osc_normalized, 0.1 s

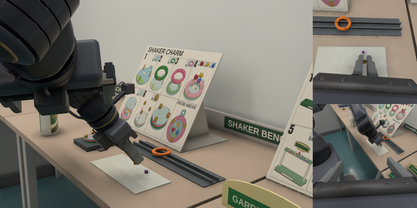R 279 -92 266, 25 82 -51, 96 -25 8, 110. L 484 168 52, 58 8 -81, 13 -99 0, 9. Camera 200 -570 370, 40 89 -23, 91 -41 1

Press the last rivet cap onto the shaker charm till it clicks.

[0.000, 0.000, 0.000, 0.000, 0.000, 0.000, -1.00, -0.002, 0.045, 0.023, 0.000, 0.002, 0.013, 1.00]
